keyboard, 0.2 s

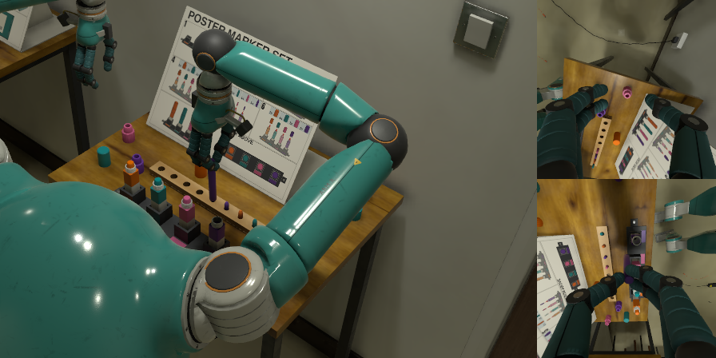R -44 845 969, 0 100 2, -61 2 -79, 2, tips 0 -10 145, 12 6 146, -12 11 146. L -316 897 1299, 0 100 0, 39 0 92, 51, tips 0 35 145, 12 -33 147, -12 -34 147. Base. Camera 1069, 5 67 74, 100 -7 0

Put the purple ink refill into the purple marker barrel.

R> d10 s26 x2
